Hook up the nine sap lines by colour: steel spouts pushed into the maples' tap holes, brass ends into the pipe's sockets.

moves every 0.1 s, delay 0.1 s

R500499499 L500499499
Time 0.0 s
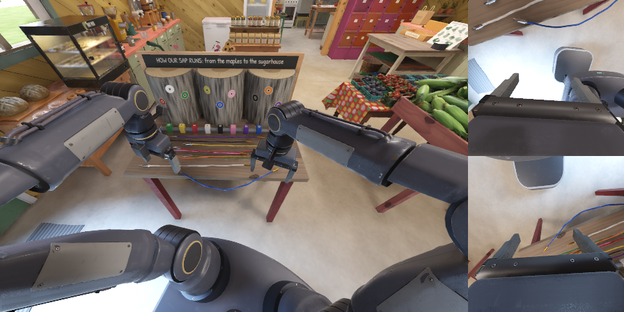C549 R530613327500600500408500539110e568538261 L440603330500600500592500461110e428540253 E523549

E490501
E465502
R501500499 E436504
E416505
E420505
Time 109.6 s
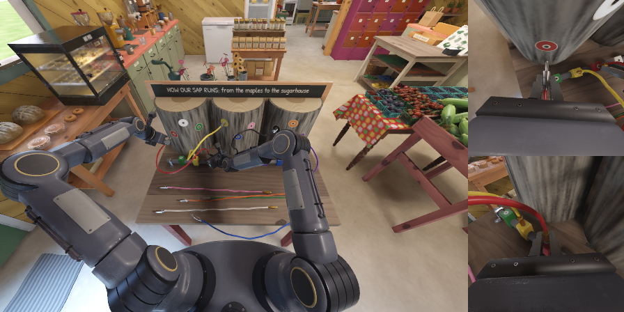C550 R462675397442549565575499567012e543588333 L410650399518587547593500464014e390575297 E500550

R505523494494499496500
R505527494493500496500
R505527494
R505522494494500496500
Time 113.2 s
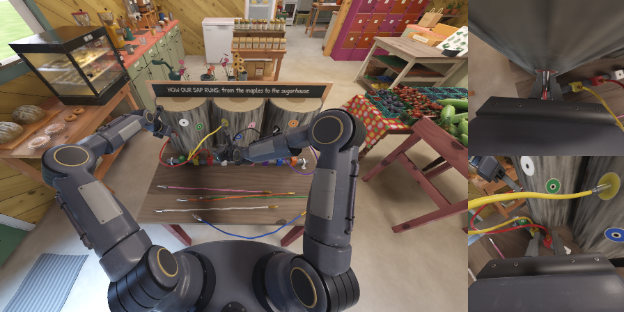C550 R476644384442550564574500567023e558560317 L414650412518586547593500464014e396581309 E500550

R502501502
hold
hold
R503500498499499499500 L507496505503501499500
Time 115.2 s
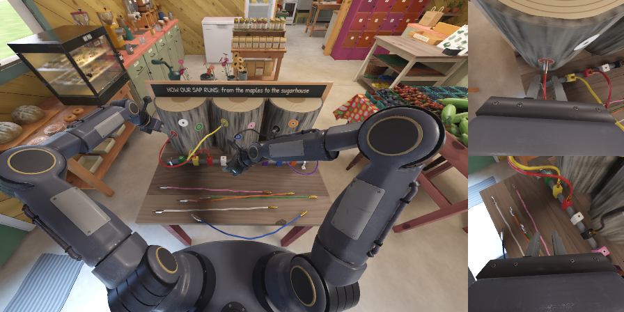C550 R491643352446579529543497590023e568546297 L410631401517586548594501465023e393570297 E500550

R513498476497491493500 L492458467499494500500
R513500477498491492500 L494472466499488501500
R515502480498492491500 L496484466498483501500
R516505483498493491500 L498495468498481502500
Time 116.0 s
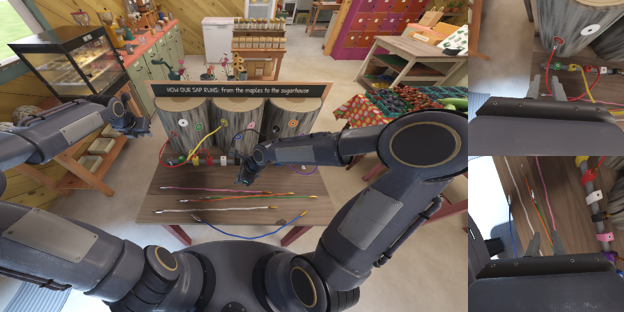C550 R503646338463592513522495597023e569542289 L405616375495588548600504504023e404547272 E500550

R518515495499497488500 L498502471498481503500
R518515497499497489500 L498505472499482502500
R519515497499498489500 L499507472500482502500
R519516498499498488500 L499510471499481503500
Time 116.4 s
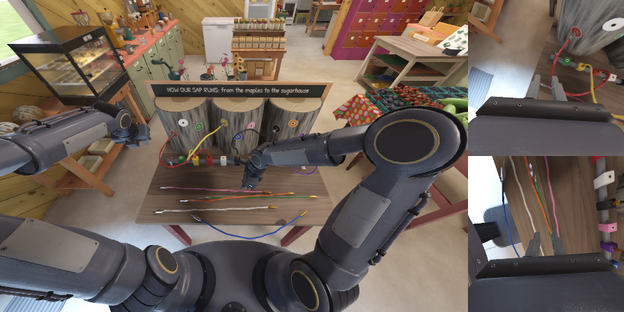C550 R512654336481598510516493598023e563541291 L404618362478588542594508534023e413540264 E500550

R518516498499498488500 L498513472499481503500
R518516498499498488500 L498515473499481502500
R518515498499498488500 L499517473500481502500
R519515497499498489500 L499517473500481503500
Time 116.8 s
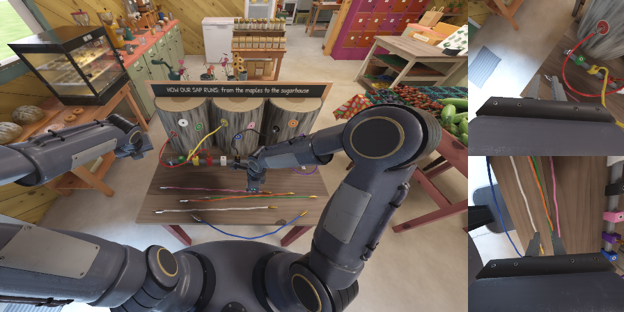C550 R519661335498600508512493599023e557542295 L403625351464587533581511558023e415539262 E500550

R519515497499498489500e487505511 L499517473500481503500
R519515497499497488500 L499518473500481502500
R518515497498498488500 L499520474500481502500
R518515497498498488500 L499524476501481502500e491507515
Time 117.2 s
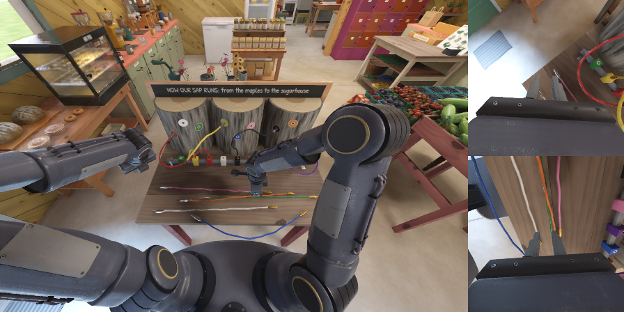C550 R526666335512599506508493599023e552544298 L403632341454586523564514575023e415539263 E500550

R519514497498498488500 L500530479502481502500
R519513497498498489500 L501536483503481500500
R519514497498498489500 L502543487503481499500
R518514499498499489500 L502548492504482499500
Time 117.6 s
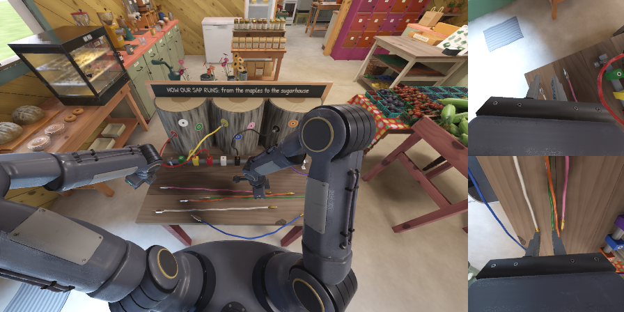C550 R535673334530595503504495600023e542549304 L403648333448585511538512592023e409544275 E500550

R518514502498499488500 L503552497506483499500
R518515508498498488500 L503554502506484498500e483535547
R517515514498498489500 L503552509506485497500e485539545
R513512521498499492500 L503545521505487497500e490540541
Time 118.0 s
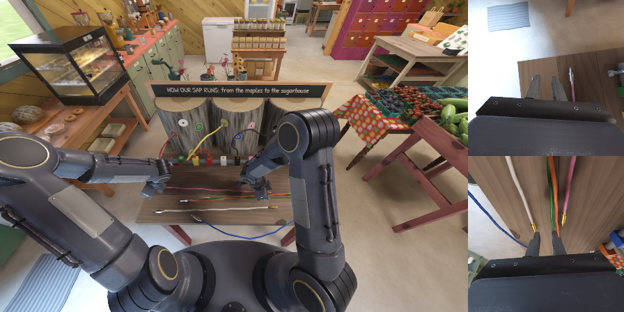C550 R541679336544590501501498600023e536554309 L403668333448585506519505598023e404554290 E500550

R509509523499500495500 L503537532504490498500e495538538
R505507522 L503524539502494499500e499532531
R502504518500500499500 L502512539501497499500
R501502513 L502505532
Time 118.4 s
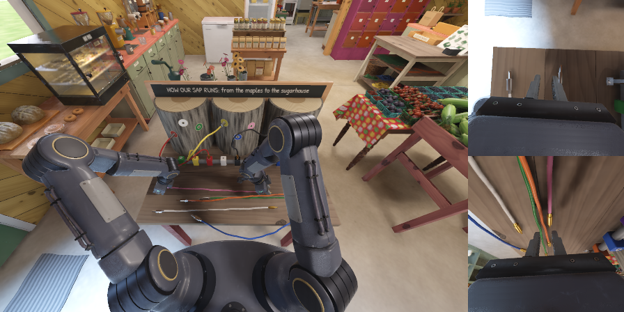C550 R544683345550587500501500600023e533561315 L404682347450586502506501600023e402570305 E500550

R501500508 L501502521
R501500504 L500500510
hold
hold
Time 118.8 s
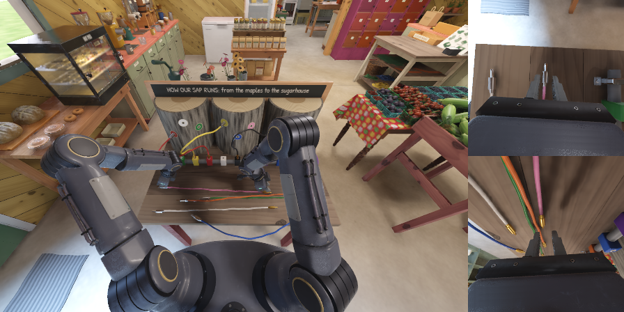C550 R544683349550587500501500600023e533563317 L404683355450587503505500600023e403574310 E500550

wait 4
R500499498
R500499497
R500499498
hold
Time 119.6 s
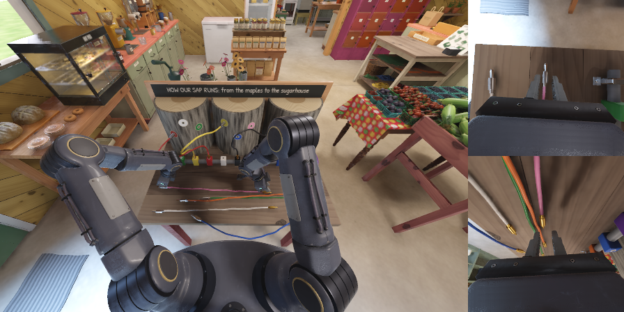C550 R544683348550587500501500600023e533563317 L404683355450587503506500600023e403574310 E500550

hold
R499504498500501500497 L500502499
R498509497500503500500 L500506499
R497512496500503500500 L499510499
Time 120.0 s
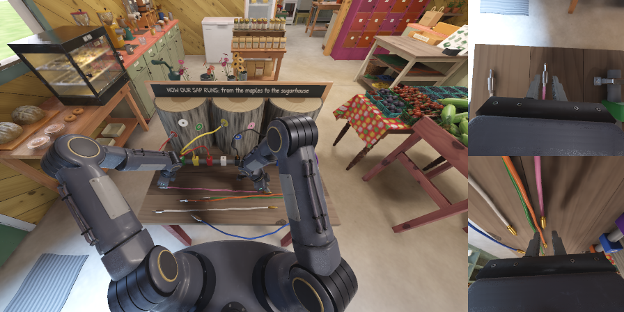C550 R543684348550586499502500600023e533563317 L404684355450587503506500600023e403574310 E500550

R498511497500503500500 L498511499
R499510498 L499510499
R500509500e502508506 L500508499
R501506503e503507506 L500506499
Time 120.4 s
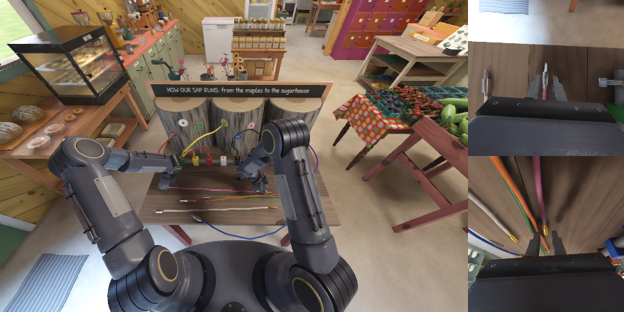C550 R543689347550586497505500600023e530567319 L403688355450587503506500600023e403577312 E500550

R501503505 L500506499
R501503503 L500506499
R501505501 L500506499
R501506500 L501505500
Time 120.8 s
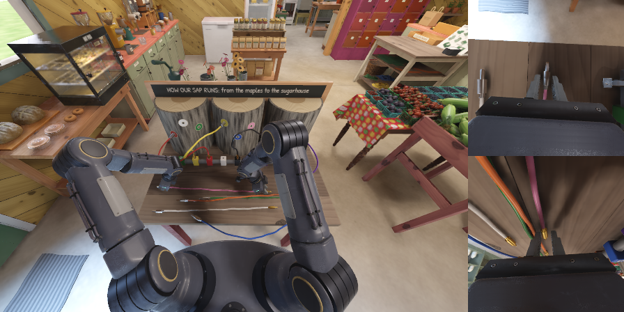C550 R543691349550586497505500600020e531569321 L403691355450587503506500600023e402580313 E500550

R501505499 L501504500
R501503499 L501502499
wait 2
R501501498500500500480 L501500499500500500477
hold
